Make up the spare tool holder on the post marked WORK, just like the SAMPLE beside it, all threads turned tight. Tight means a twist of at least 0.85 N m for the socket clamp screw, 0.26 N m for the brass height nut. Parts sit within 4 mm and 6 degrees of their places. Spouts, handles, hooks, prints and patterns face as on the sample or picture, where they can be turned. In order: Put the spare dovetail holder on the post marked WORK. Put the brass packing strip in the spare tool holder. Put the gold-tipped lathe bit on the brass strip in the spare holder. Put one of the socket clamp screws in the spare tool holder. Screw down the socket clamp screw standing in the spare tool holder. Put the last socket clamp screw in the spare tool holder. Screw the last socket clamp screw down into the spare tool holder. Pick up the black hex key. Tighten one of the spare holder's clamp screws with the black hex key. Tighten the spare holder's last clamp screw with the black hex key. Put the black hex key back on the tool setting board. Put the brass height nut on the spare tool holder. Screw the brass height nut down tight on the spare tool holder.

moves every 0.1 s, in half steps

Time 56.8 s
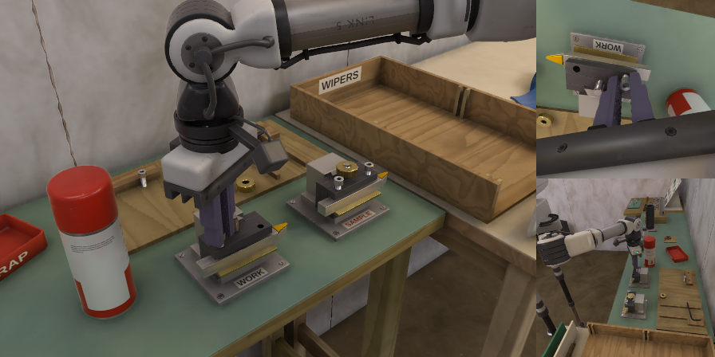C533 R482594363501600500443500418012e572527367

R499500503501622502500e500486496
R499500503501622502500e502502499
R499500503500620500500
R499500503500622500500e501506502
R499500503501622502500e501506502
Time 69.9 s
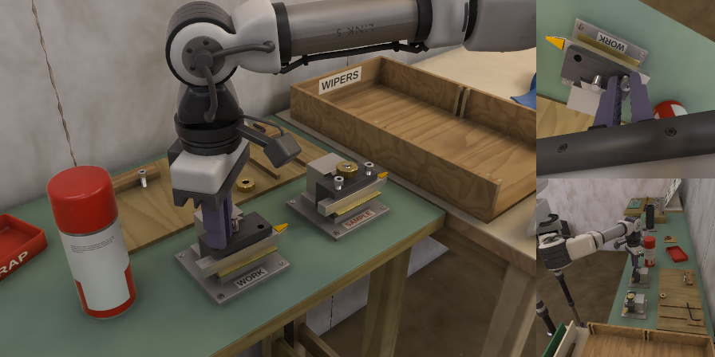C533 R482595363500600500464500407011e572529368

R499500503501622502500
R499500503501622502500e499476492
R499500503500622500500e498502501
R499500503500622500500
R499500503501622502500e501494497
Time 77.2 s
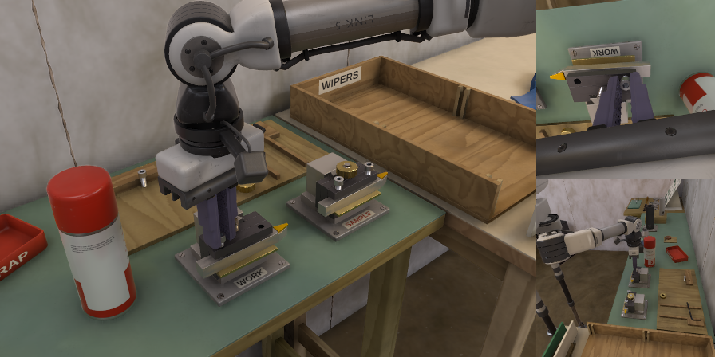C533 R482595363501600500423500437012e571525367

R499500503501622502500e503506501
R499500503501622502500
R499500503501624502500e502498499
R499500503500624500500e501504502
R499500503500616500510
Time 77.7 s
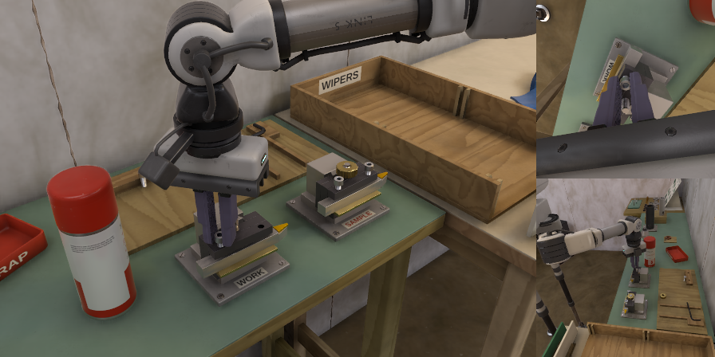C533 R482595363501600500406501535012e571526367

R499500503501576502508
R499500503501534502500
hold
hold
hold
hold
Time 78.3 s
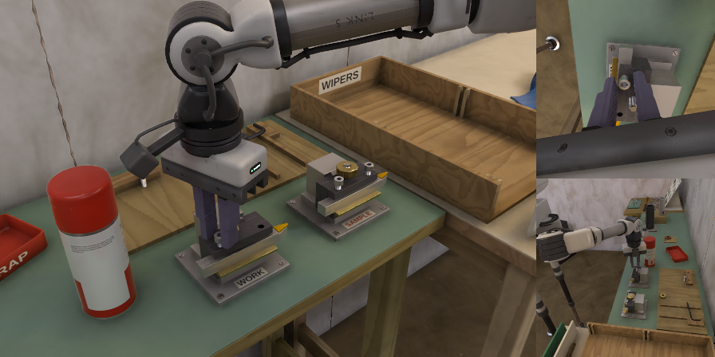C533 R482595364500600500417500556020e571524366

hold
R500482500
R499466503500494500510e503506501
R488464520500474500500e492518507
R476480537500450500500e480528514
R464492552500430500500
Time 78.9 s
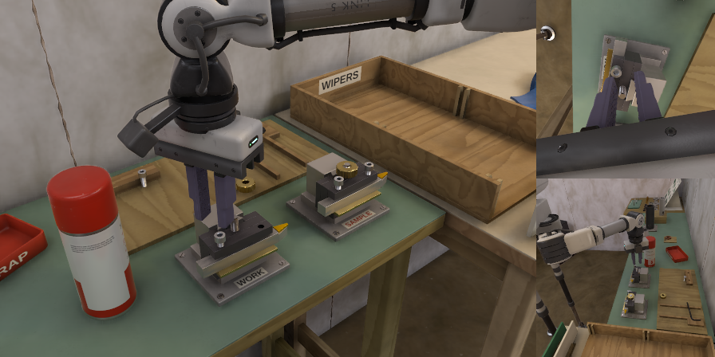C533 R480589367500600500409500542028e570526367

R458498559502420499500
R457500561502414499500
R458500563502414499500
R458500563500414500500
R458500563500414500500
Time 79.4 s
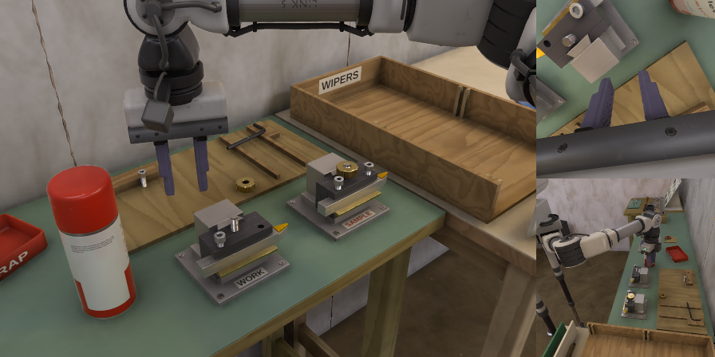C533 R469589382500600500404500472030e559533371

R457500561502412499500
R459502561502412499500
R458500563503412501500
R458500563501414502500
R458500563501414502500
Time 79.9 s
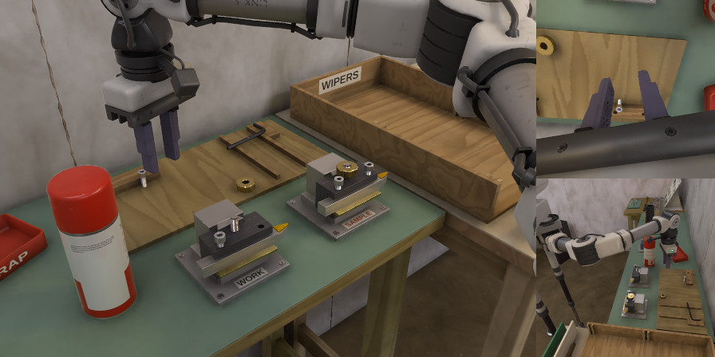C533 R459589398500600500449500414030e545537372

R457500561502414499500
R457500561502412499500
R459504561502414499500
R463524555501422502500
R470546544501432502500
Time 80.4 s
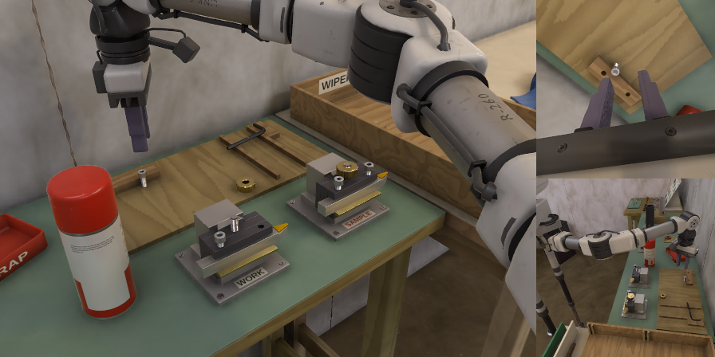C533 R448590413500600499519499402030e527541370

R482558526503454501500
R493552509502476499500
R499530503
R500510500500498500500
hold
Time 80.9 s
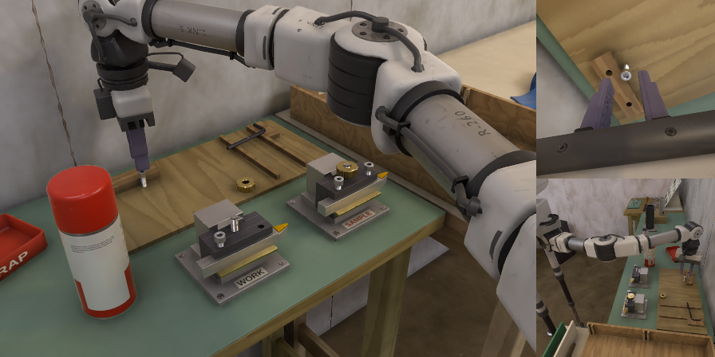C533 R446600416500600500540500408030e523546370

hold
hold
R500512500
R500524500
R501532502
R500528500
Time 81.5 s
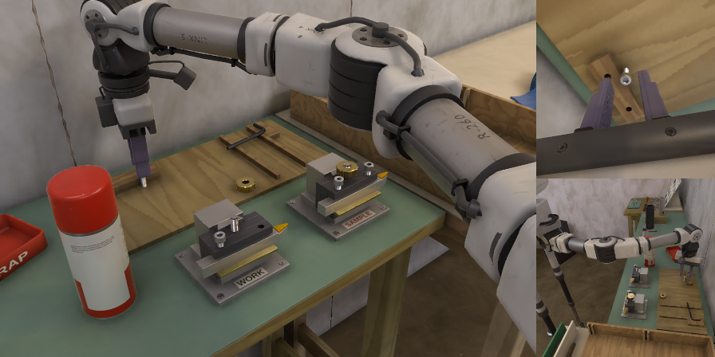C533 R446604416500600500540500408030e524548370

R502518499
hold
R500500500
R497498499500500500470
hold
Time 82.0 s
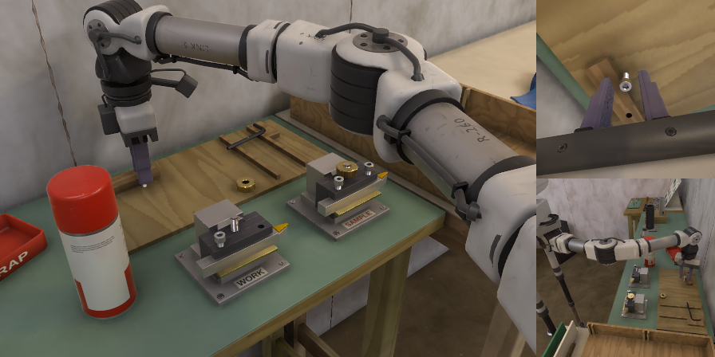C533 R446606416500600500540500408030e524549370

R500500500
hold
hold
hold
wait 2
R500482500
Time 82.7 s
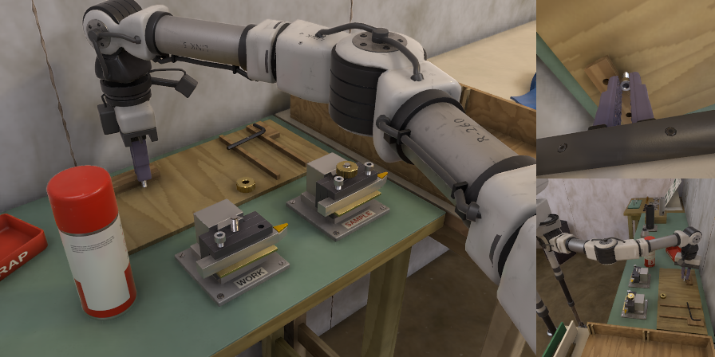C533 R446606416500600500540500408011e524549370

R500460500
R500428500
R503410497500496500500
R516408485500486500500
R532424471500472500500
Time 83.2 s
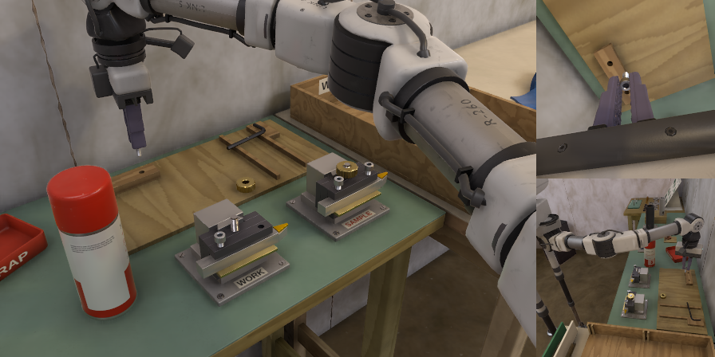C533 R447589415500600500544500410011e525540370

R554456451500454500500
R571482434500438500500
R584498423499426498500
R589500419499422498500e616512507
R590502416497422499500
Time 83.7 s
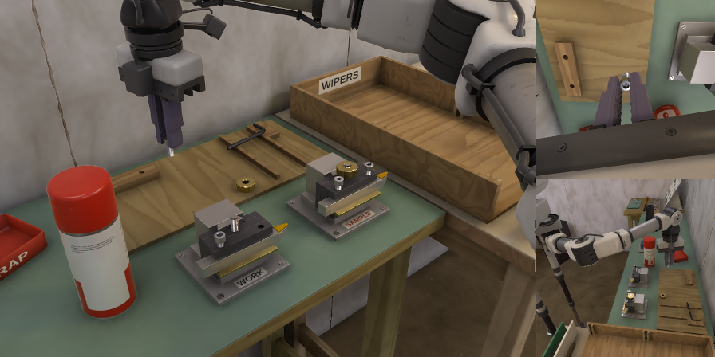C533 R464583399500600501583501444011e550538373

R591502418497422499500
R590502416497422499500
R588502417499422498500
R587506419499422498500e593498475
R579512427499428498500e587488471
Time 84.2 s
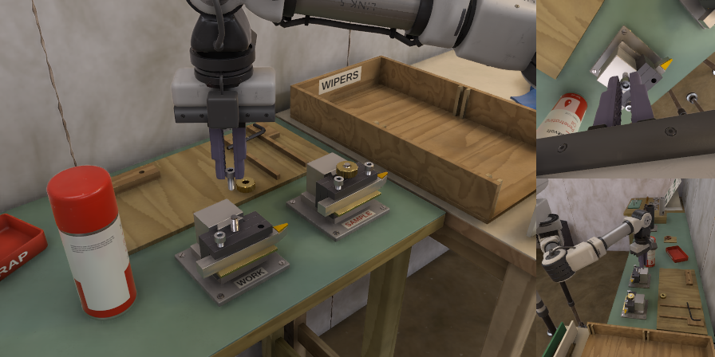C533 R486584379500600501600500508011e575540369

R553526449497450499500e560498479
R525534475497474499500
R506530493497490499500
hold
hold
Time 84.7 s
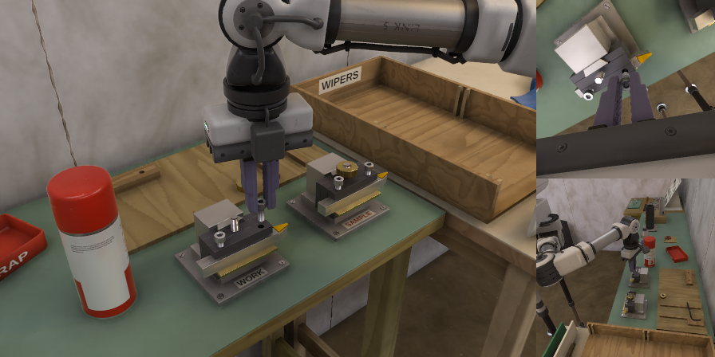C533 R494589372500600500595500531011e583541366

hold
hold
R498504501
R498506501
R498510501
R500510500
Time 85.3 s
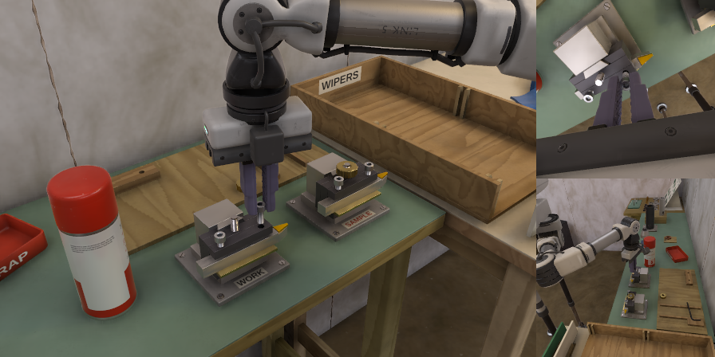C533 R493591372500600500595500531011e583541366

R500512500
R500510500
R500508500
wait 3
R500500500500500500510
R500500500500500500508
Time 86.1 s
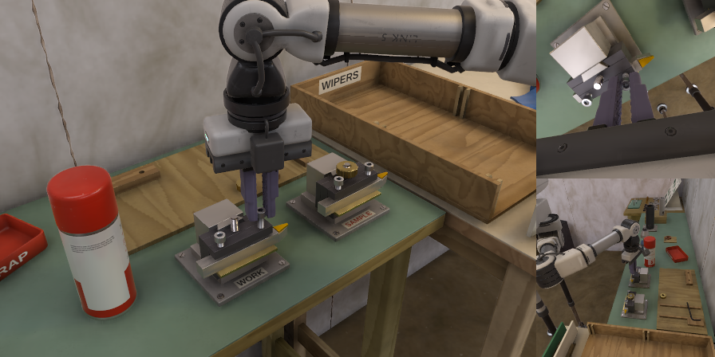C533 R493592372500600500595500531011e583543367

hold
hold
hold
hold
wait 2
R500502500500472500500
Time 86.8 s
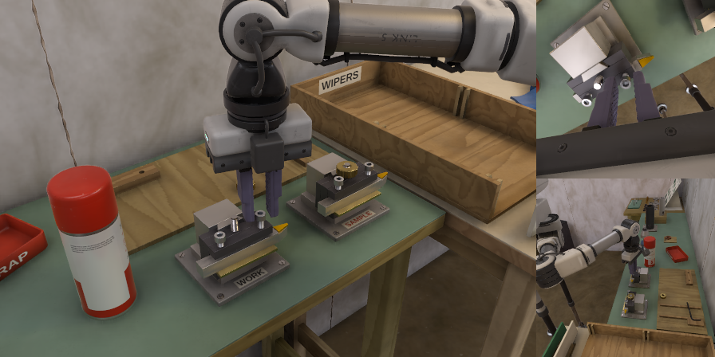C533 R493592372500600500595500532019e583543367

R500504500500446500500
R499506498500430500500
R501504497500434500481
R501502497500458500500
R500500500500482500500
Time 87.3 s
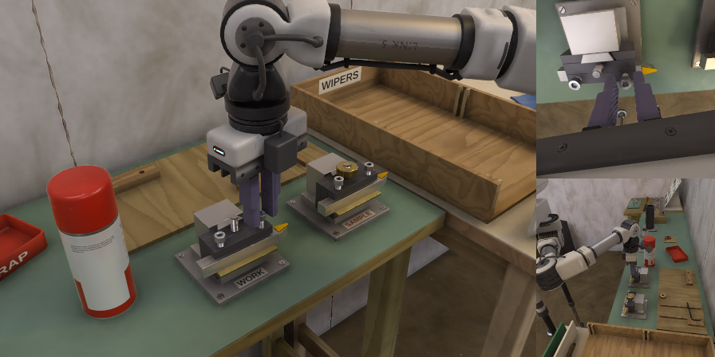C533 R494593372500600500570500572019e583545367

hold
hold
hold
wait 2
R500502500500546500500
R500502500500592500500
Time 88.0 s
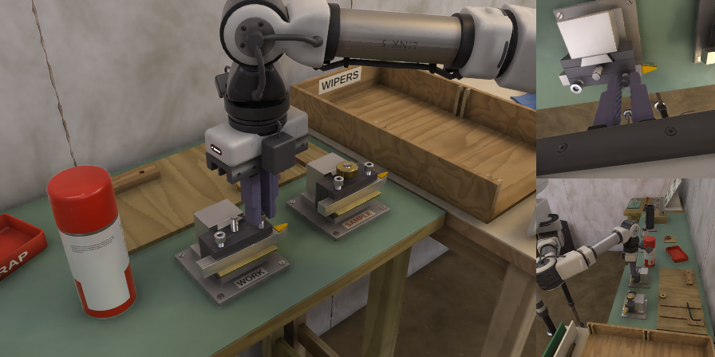C533 R493593372500600500582500558012e583545367

R501502502500618500500
R501502502500620500500
R501502502500620500500
R500502500500620500500
R501502502500620500500
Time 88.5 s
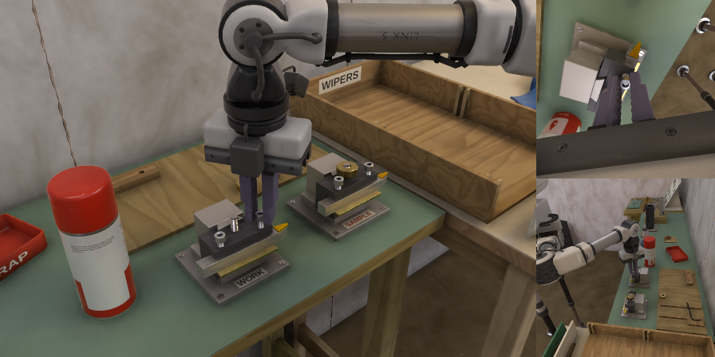C533 R493593372500600500592500460012e584539366

R501502502501620502500
R501502502501620502500
R501502502500620500500
R501502502500620500500
R500502500500620500500
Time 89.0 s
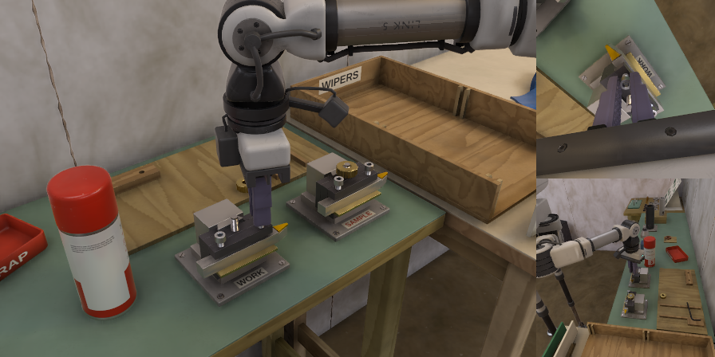C533 R493594372500600500513500401012e583533365

R500502500500620500500
R500502500500620500500
R500500500501620502500
R500500500501620502500
R500502500501620502500e501494497
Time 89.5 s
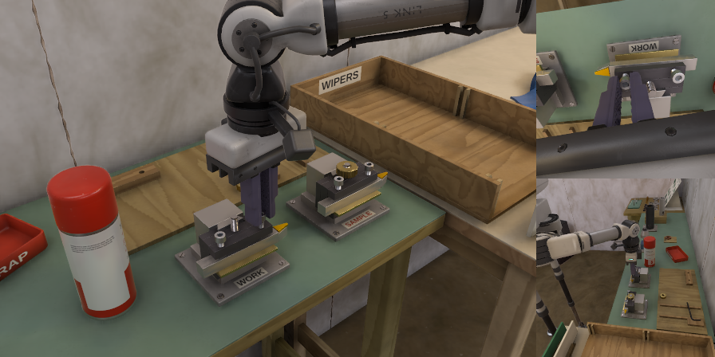C533 R493594372500600500421500438012e583525362

R500502500498620501500e499508503
R500502500498620501500
R500502500498620501500e502500499
R500502500500620500500e501506502
R500502500501612502510
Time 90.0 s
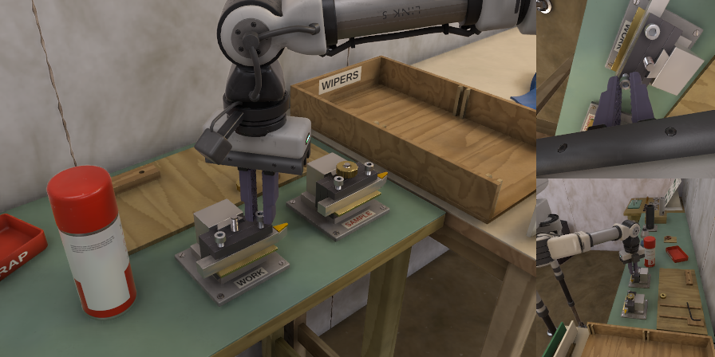C533 R494594372501600500407501536012e583525362

R500500500501574502508
hold
hold
R500500500500500500500
hold
hold
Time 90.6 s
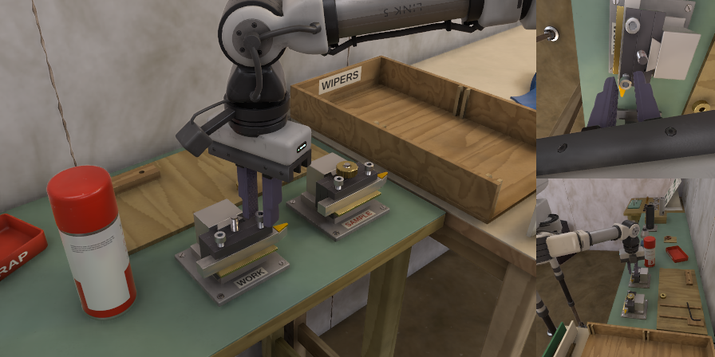C533 R494594372500600500417500556020e583523362

hold
R500500500500454500500e503524507
R500500500500408500500
R500502500500382500500
R500500500500380500500
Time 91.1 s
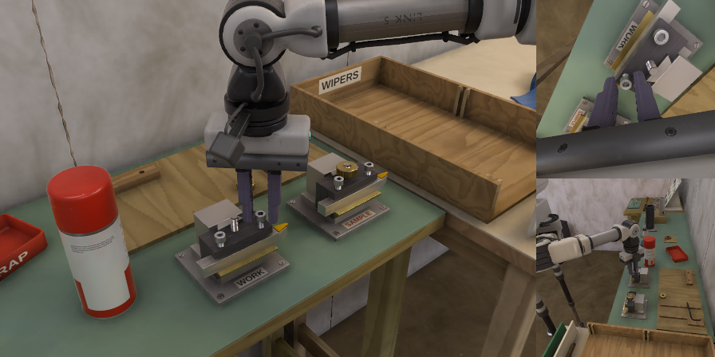C533 R494594372500600500400500500020e583528363

R500500500502380499500
R500500500502380499500
R500502500501380497500
R500500500499380498500
R500500500500380500500
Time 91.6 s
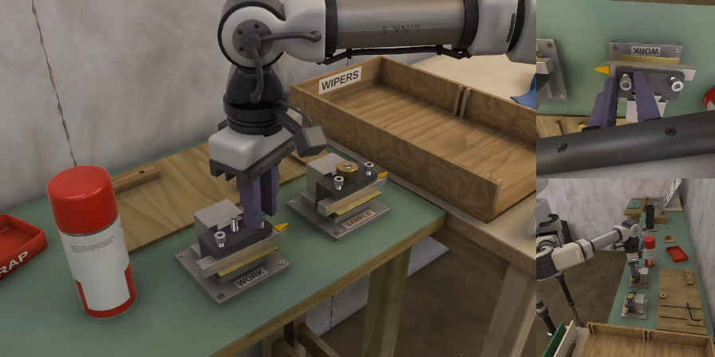C533 R494594372501600500449500414020e583535365

R500500500500380500500
R500500500500380500500
R500500500500380500500e498530505
R500500500500380500500
R500502500502380499500
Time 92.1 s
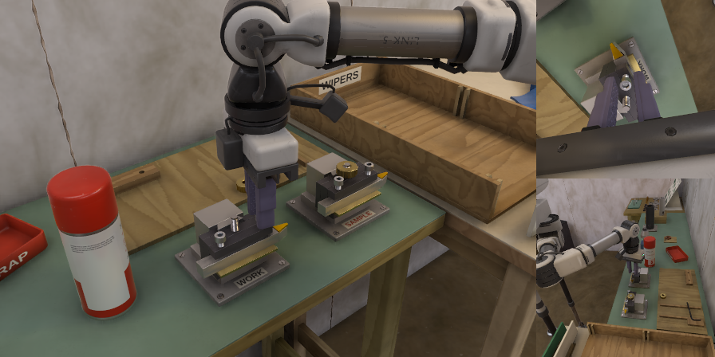C533 R494594372500600500548500412020e584542366

R500500500502380499500
R500500500500380500500
R500500500499380498500
R500500500499380498500
R499500498502380499500
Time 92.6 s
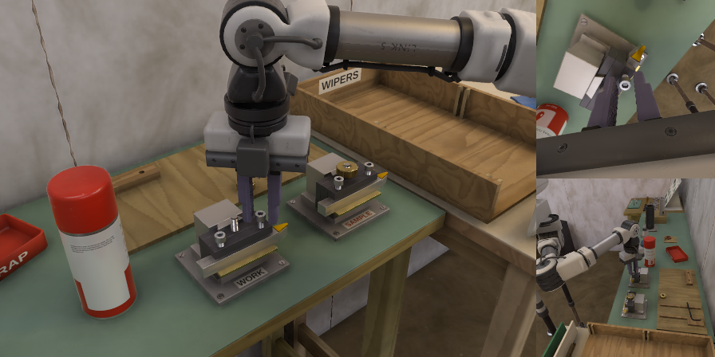C533 R494594372500600500600500496020e583546367

R500500500500380500500
R500500500500380500500
R500500500500380500500e502494499
R500500500500380500500e499482498
R500500500502388499500
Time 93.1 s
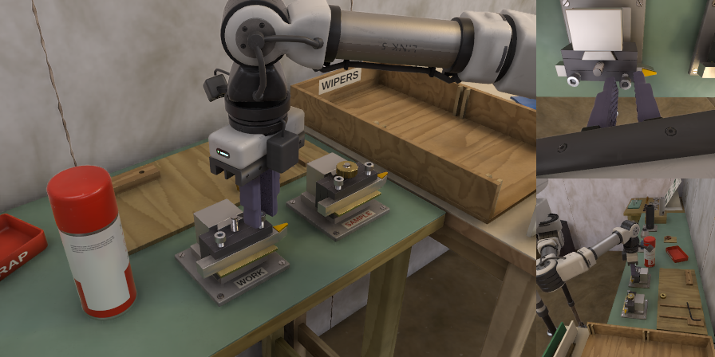C533 R494594372500600500555500584020e583547367

R500502500500426500500
R500500500500468500500
R500500500
R500500500502500499480
hold
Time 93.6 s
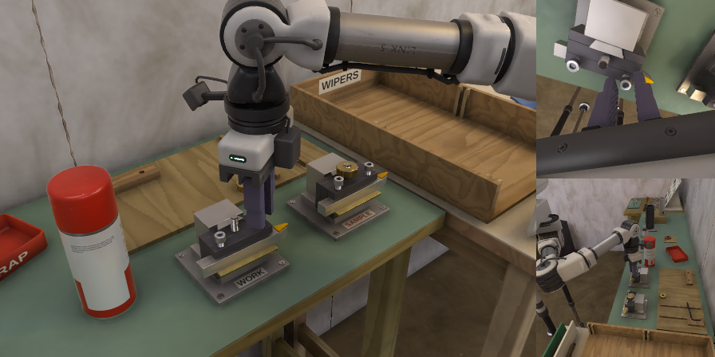C533 R493594372500600500534500594020e583547367

hold
hold
hold
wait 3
R500500500498546501500
R500500500498594501500
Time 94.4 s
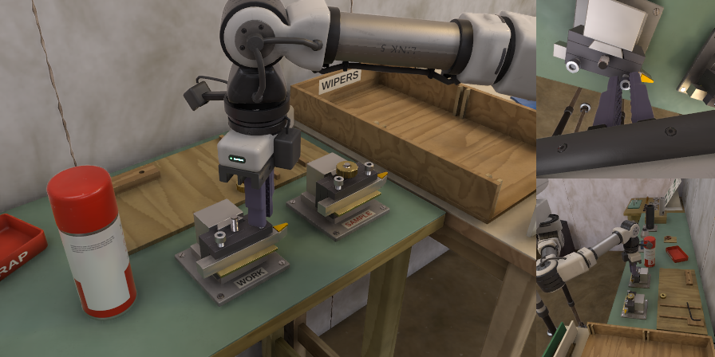C533 R493594372500600500543500591011e583547367

R500500500498620501500
R500500500500620500500
R500500500500622500500
R500500500499622503500
R500500500499622503500
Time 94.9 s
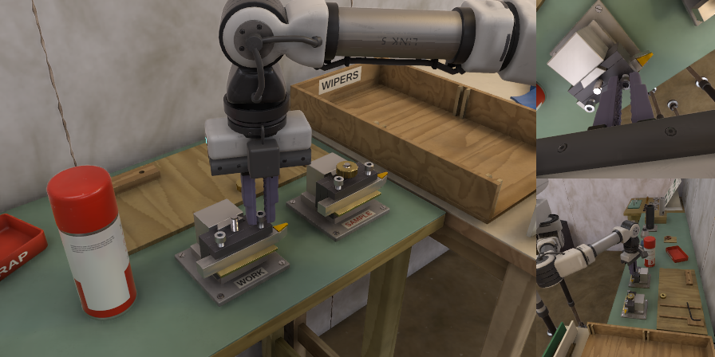C533 R493594372500600500600500509011e584542366

R500500500500622500500
R500500500500622500500
R500500500500622500500
R500500500501622502500
R500500500501622502500
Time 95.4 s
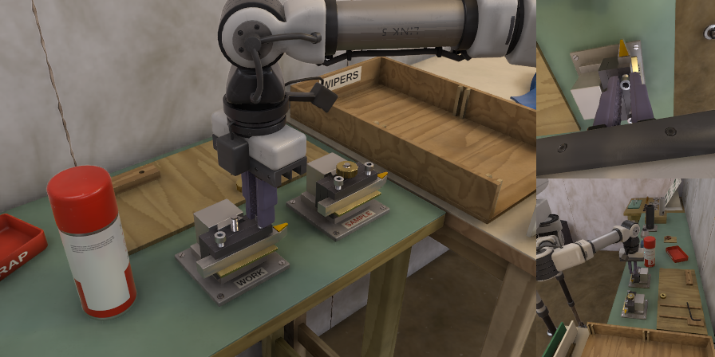C533 R493594372500600500557500418011e584535365

R500500500499622503500
R500500500498620501500
R500500500500620500500e498476494
R500500500500622500500
R500500500500622500500
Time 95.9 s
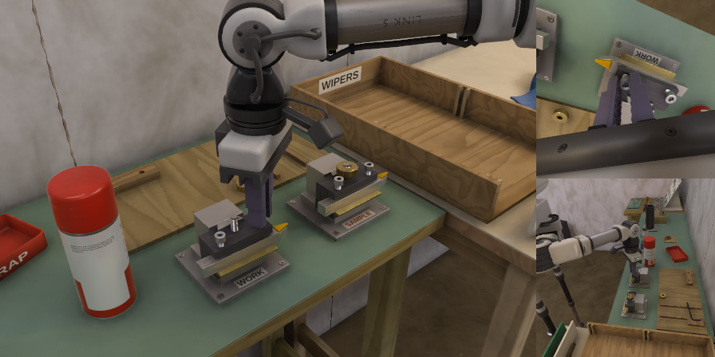C533 R493594372500600500458500409011e583529363

R500500500500622500500
R500500500500622500500e497492499
R500500500500622500500e503502501
R500500500499622503500
R500500500501622502500e502500499
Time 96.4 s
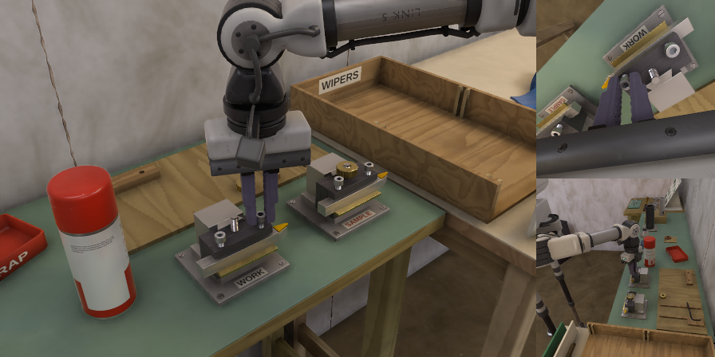C533 R494594372500600500400500491011e583525362

R500500500500622500500e503504501
R500500500498614501510
R500500500498574501508
R500500500500532500500
hold
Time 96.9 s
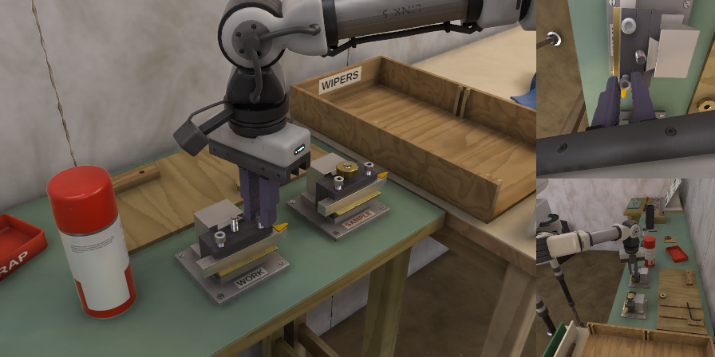C533 R494594372500600500421500562021e582523362

hold
hold
hold
hold
R500500500500454500500
R500500500500406500500
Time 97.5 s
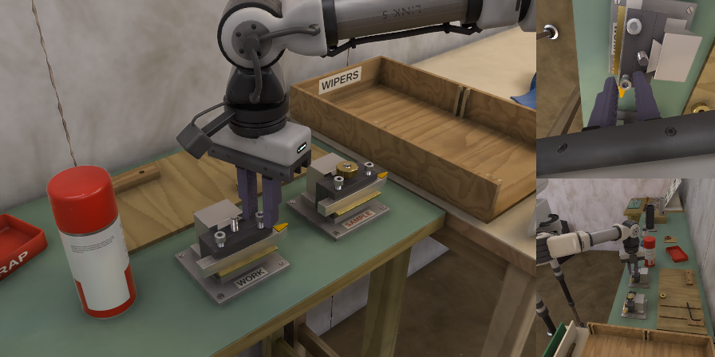C533 R494594372500600500411500546019e582524362

R500500500500380500500
R500500500500378500500
R500500500500378500500e504536509
R500500500502378499500
R500500500502378499500
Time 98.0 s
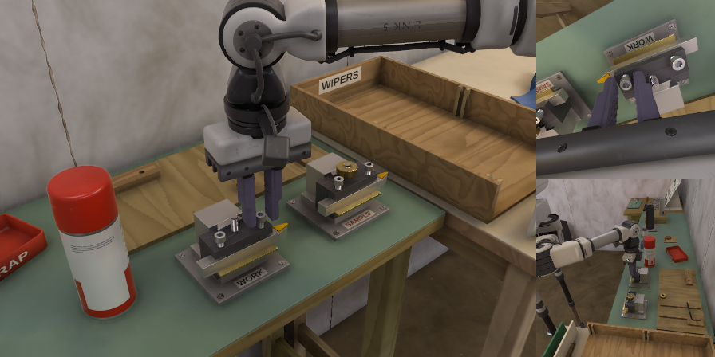C533 R494594372500600500416500446019e584532364

R500500500502378499500
R500500500500378500500
R500500500500380500500
R500500500500380500500
R500500500499378498500e498532507
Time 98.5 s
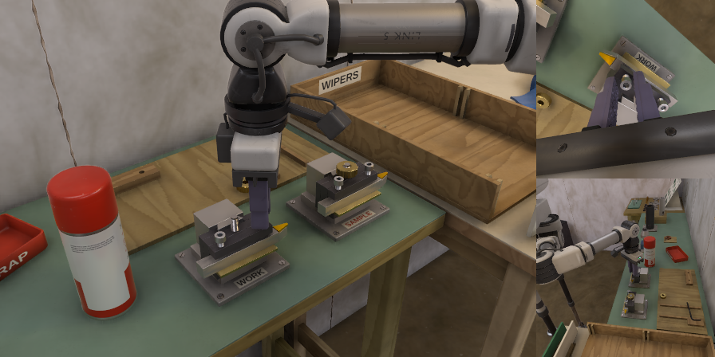C533 R494594372500600500505500400019e584538366

R500500500499378498500
R500502500502378499500
R500500500502378499500
R500500500500378500500
R500500500500378500500
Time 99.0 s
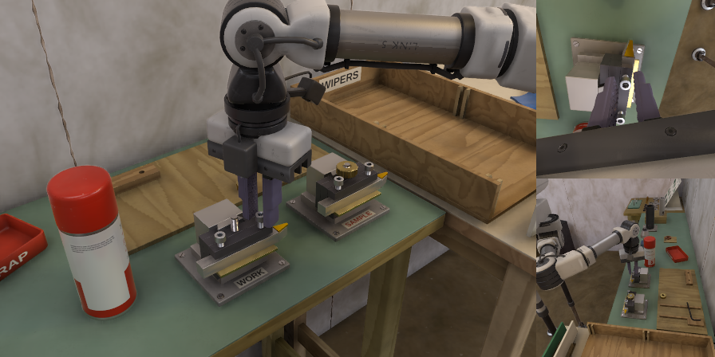C533 R493594372500600500589500454019e583544367

R500502500500378500500
R500500500502378499500
R498500501500380500500
R499500498499378498500
R500500500501378497500
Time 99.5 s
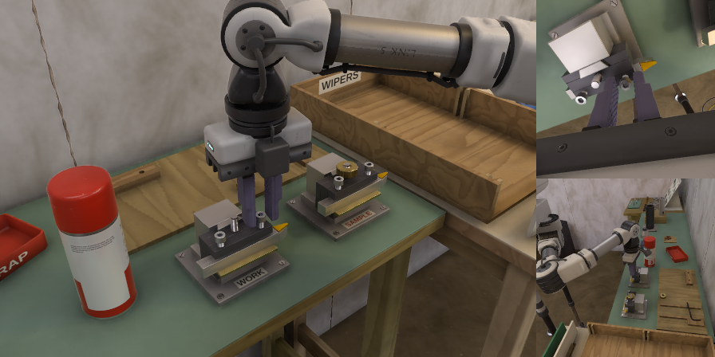C533 R494594372500600500584500554019e583549367

R500500500502378499500
R500500500500386500500e501520502
R502500499500426500500
R500500500500468500500
R500502500
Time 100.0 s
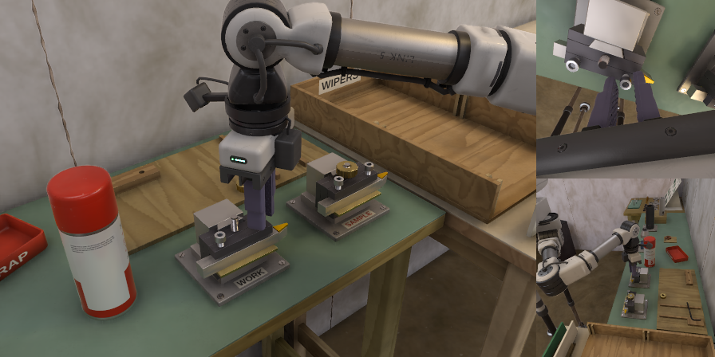C533 R494594372500600500534500594019e583552368

R498500501500500500480
hold
hold
hold
hold
hold
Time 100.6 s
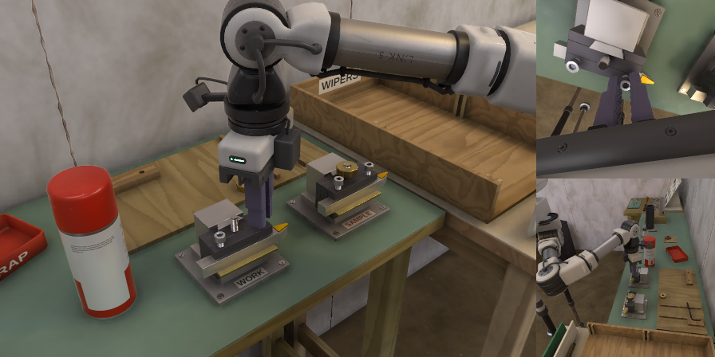C533 R493594372500600500534500594011e582552368

R500500500500546500500e505456496
R500500500500594500500
R500500500500620500500
R500500500500622500500
R500500500500622500500
